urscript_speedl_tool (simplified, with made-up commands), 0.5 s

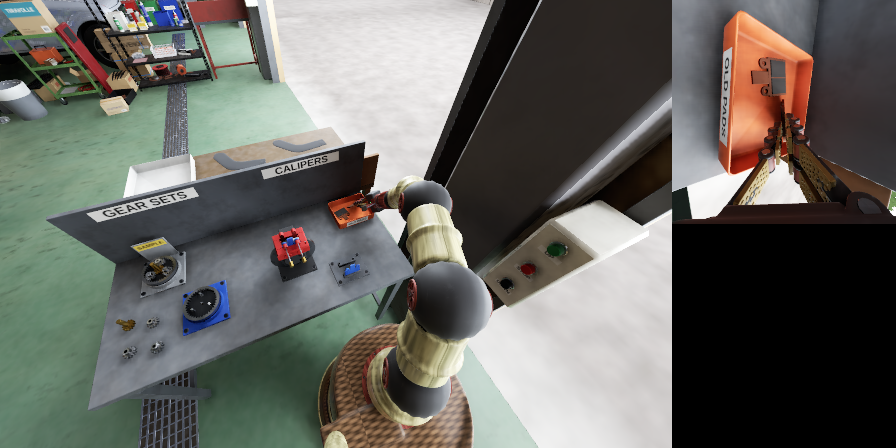R 119 862 803, -42 71 57, -41 -70 58, 4. Camera 931, 0 79 61, 100 0 0

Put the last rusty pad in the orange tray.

speedl(in_tool([0.001, -0.001, 0.001, 0.00, 0.00, 0.00]), a=5)
rq_move(220)
